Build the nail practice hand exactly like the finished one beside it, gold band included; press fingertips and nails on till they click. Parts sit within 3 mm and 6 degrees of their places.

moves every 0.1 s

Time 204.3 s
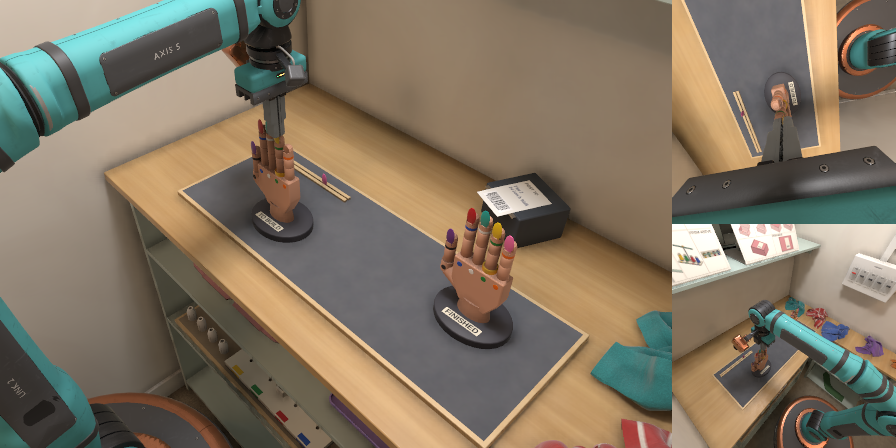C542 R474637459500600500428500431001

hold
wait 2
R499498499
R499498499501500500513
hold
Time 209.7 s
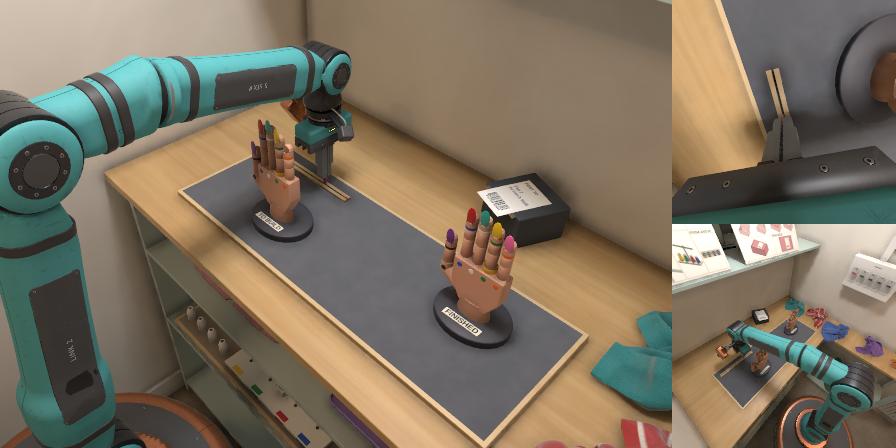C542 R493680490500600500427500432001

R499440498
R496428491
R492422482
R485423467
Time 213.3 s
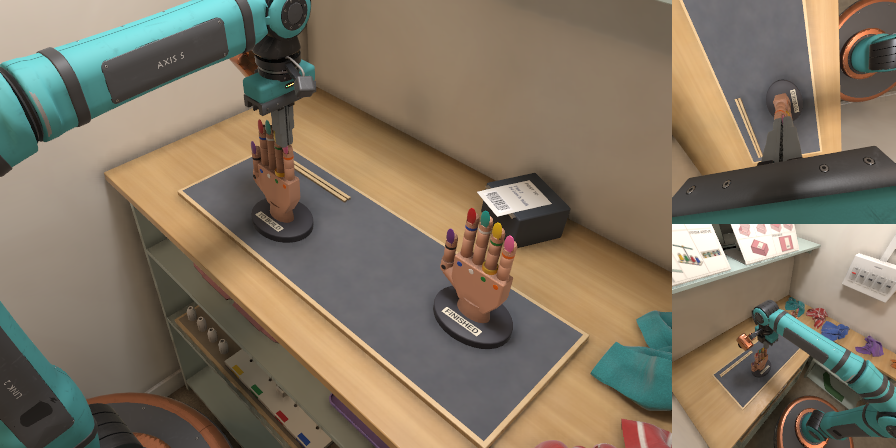C542 R477640455500600500428500431001

hold
R500501500
R500498500
R500497500
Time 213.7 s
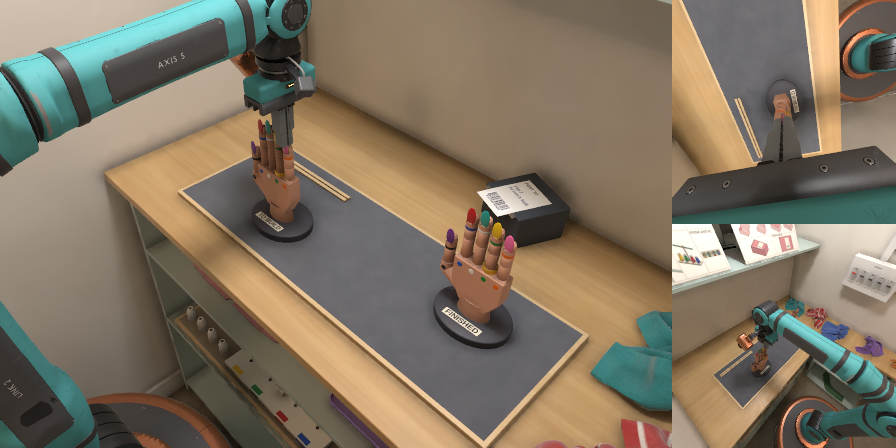C542 R478640455500600500428500431001

hold
R499497499
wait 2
R499498499
R499499499500500500513
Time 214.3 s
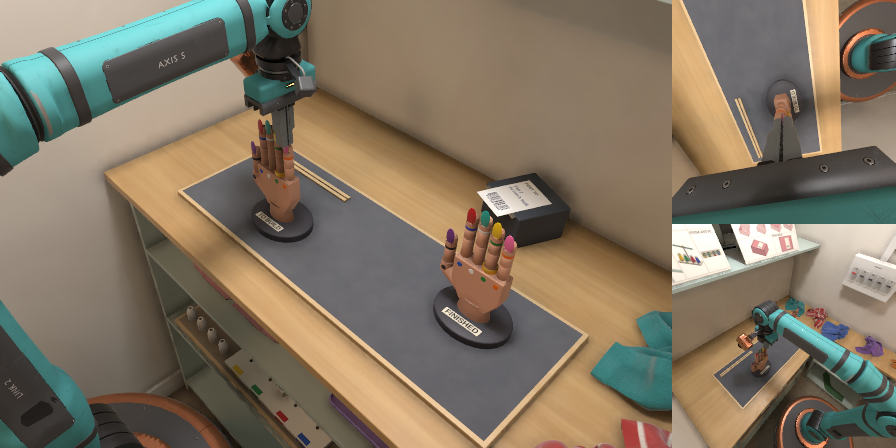C542 R478640455500600500428500431001

hold
hold
hold
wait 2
R499490499
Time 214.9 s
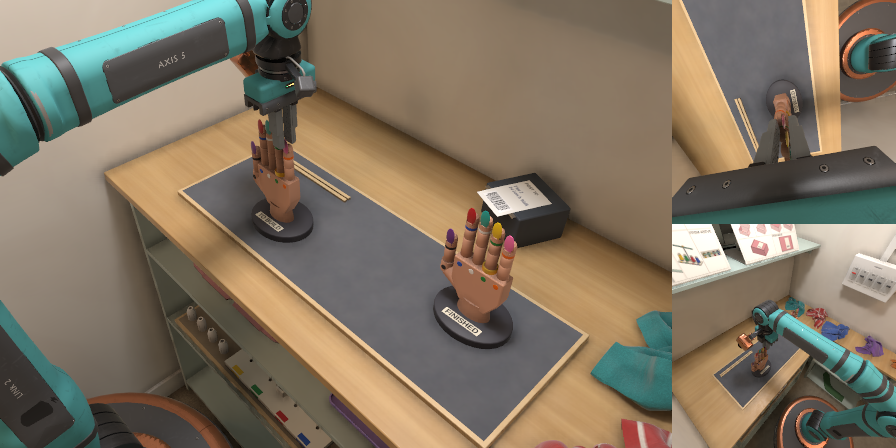C542 R478640455500600500428500431014

R498479497500500500540
R491466491500500500540
R482460482500500500540
R467467468
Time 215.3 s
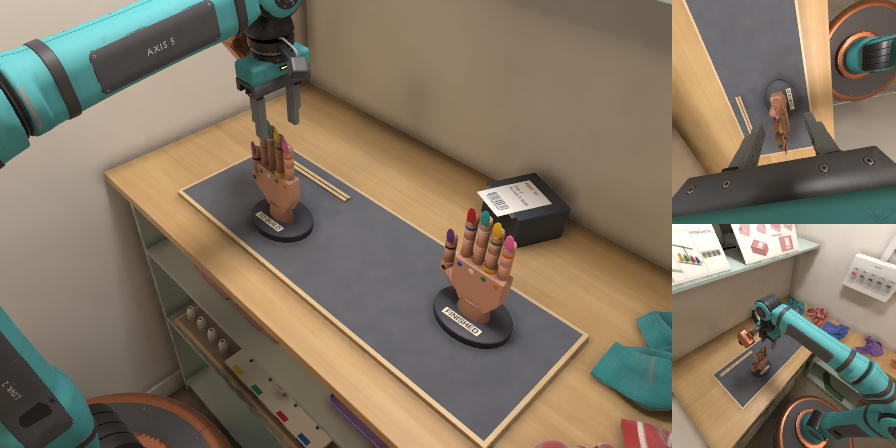C542 R474630452500600500428500431055

R456478456
R449490450
R451496452
R461499462
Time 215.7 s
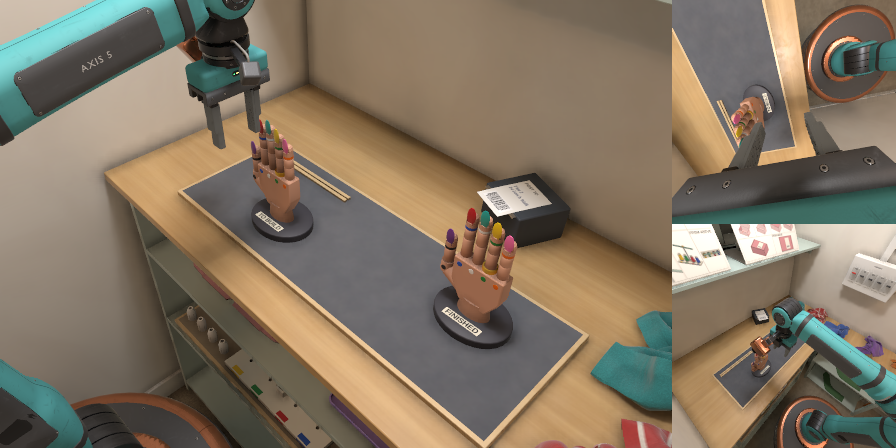C542 R459626437500600500428500431055

R474499474
R486499486
hold
hold
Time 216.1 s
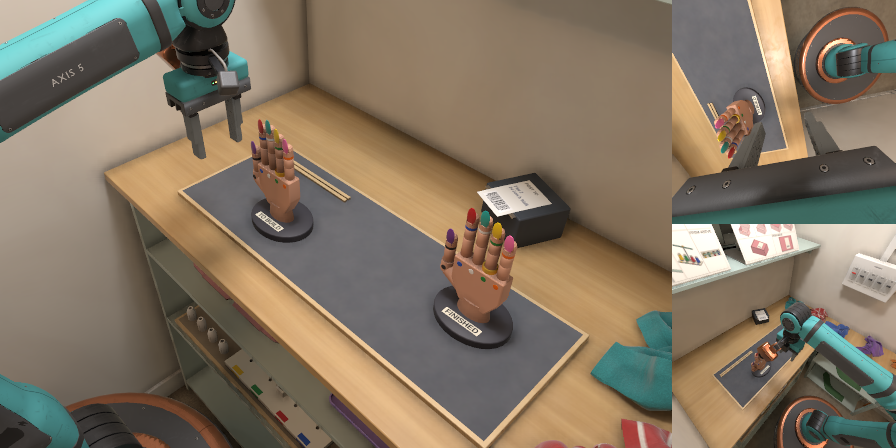C542 R455626432500600500428500431055

hold
hold
hold
hold
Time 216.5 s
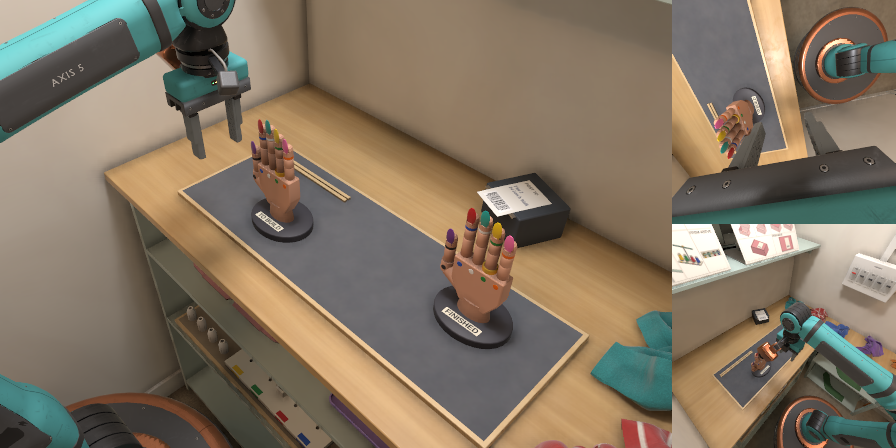C542 R455626432500600500428500431055

hold
hold
hold
hold
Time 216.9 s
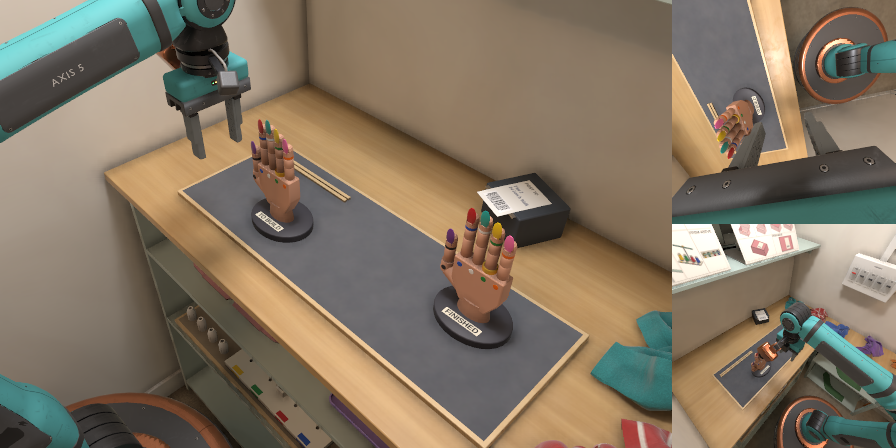C542 R455626432500600500428500431055

done
